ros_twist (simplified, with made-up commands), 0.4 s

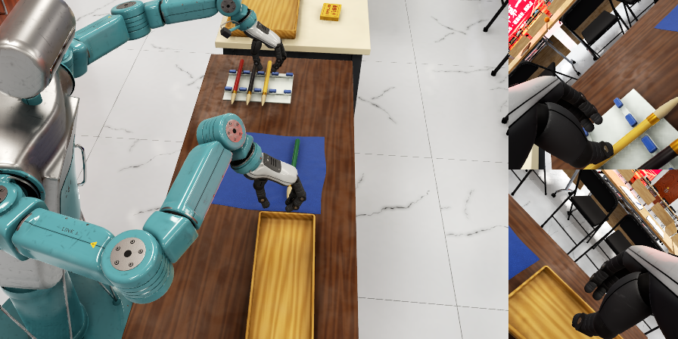R 633 -163 147, 0 0 -100, 100 -9 0, 31, tips 15 23 124, 21 70 125, 4 70 125. L 670 449 77, 0 0 -100, -98 19 0, 27, tips 15 -26 125, 21 -68 126, 4 -68 125. Base. Camera 536 -952 991, 5 73 -69, 100 -8 -2

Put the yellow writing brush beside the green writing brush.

right_twist: {linear: {x: 0.000, y: 0.000, z: 0.000}, angular: {x: 0.00, y: 0.00, z: 0.00}}
right_gripper: {position: 0.032}
right_thumb: {thumb_x: 0.000, thumb_y: 0.000, thumb_z: 0.000}
right_index: {index_x: 0.000, index_y: 0.000, index_z: 0.000}
right_middle: {middle_x: 0.000, middle_y: 0.000, middle_z: 0.000}
left_twist: {linear: {x: -0.003, y: -0.003, z: -0.089}, angular: {x: 0.00, y: 0.00, z: 0.00}}
left_gripper: {position: 0.027}
left_thumb: {thumb_x: 0.000, thumb_y: 0.000, thumb_z: 0.000}
left_index: {index_x: 0.000, index_y: 0.000, index_z: 0.000}
left_middle: {middle_x: 0.000, middle_y: 0.000, middle_z: 0.000}
cmd_vel: {linear: {x: 0.000, y: 0.000}, angular: {z: 0.000}}
